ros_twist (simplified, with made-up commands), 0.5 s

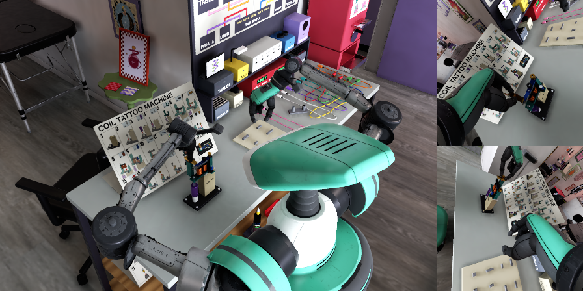R 423 -366 1121, 0 0 -100, 59 81 0, 15, tips 15 26 125, 15 68 125, 6 43 74, -10 40 66, -21 39 59. L 486 -74 1101, 0 -5 -100, -78 62 -3, 2, tips 15 -34 124, 16 -59 125, 7 -45 64, -10 -42 57, -22 -41 52. Base. Camera -223 566 1950, 51 -56 -65, -74 -67 0

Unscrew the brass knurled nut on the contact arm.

right_twist: {linear: {x: 0.000, y: 0.000, z: 0.000}, angular: {x: 0.00, y: 0.00, z: 0.00}}
right_gripper: {position: 0.014}
right_thumb: {thumb_x: 0.000, thumb_y: 0.000, thumb_z: 0.000}
right_index: {index_x: 0.000, index_y: 0.000, index_z: 0.000}
right_middle: {middle_x: 0.000, middle_y: 0.000, middle_z: 0.000}
right_ring: {ring_x: 0.000, ring_y: 0.000, ring_z: 0.000}
right_little: {little_x: 0.000, little_y: 0.000, little_z: 0.000}
left_twist: {linear: {x: 0.000, y: -0.001, z: 0.001}, angular: {x: 0.00, y: 0.00, z: 0.00}}
left_gripper: {position: 0.006}
left_thumb: {thumb_x: -0.003, thumb_y: 0.022, thumb_z: 0.005}
left_index: {index_x: -0.001, index_y: -0.017, index_z: 0.002}
left_middle: {middle_x: 0.000, middle_y: 0.000, middle_z: 0.000}
left_ring: {ring_x: 0.000, ring_y: 0.000, ring_z: 0.000}
left_little: {little_x: 0.000, little_y: 0.000, little_z: 0.000}
cmd_vel: {linear: {x: 0.000, y: 0.000}, angular: {z: 0.000}}
